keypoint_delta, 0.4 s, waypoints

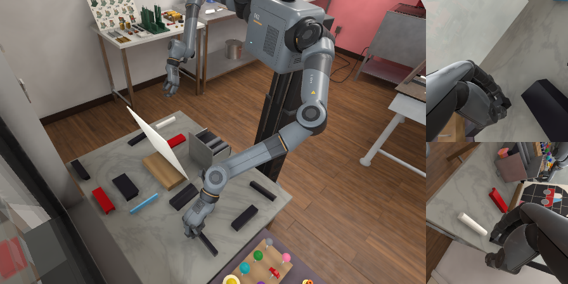R -203 696 1089, -57 82 -7, 44 23 -87, 27, tips 17 25 123, 26 69 125, 6 69 125, -13 40 67. L -10 808 400, 14 98 -17, 75 0 66, 9, tips 16 -33 123, 25 -58 125, 6 -59 124, -14 -42 56. Base. Camera 854, 4 69 72, 100 -6 0

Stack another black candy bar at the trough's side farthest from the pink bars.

R501500500497498504501500497t500500500i500500500m500500500r500500500 L568460594476500473481500502t504472488i499517493m500512494r500500500 B500500500
